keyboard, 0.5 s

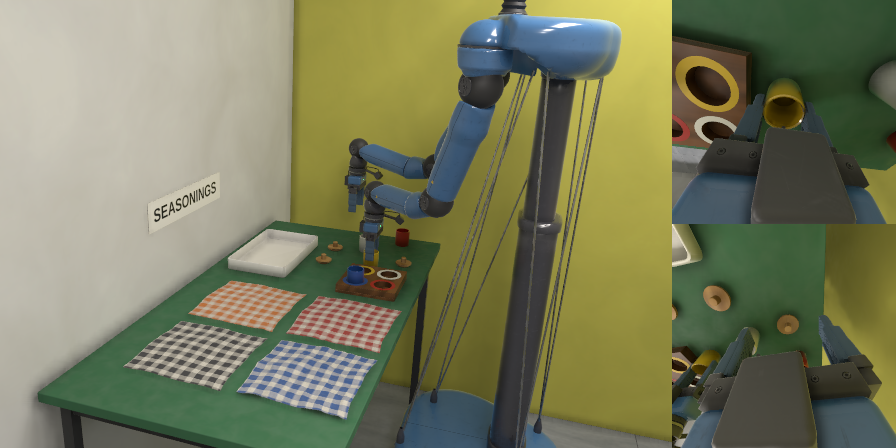R 104 675 2281, 0 100 0, 29 0 96, 94. L 155 764 1995, 0 100 0, 29 0 96, 54. Base. Camera 1614, 1 31 95, 100 -4 0

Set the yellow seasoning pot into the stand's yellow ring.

L> r20 s2 x7
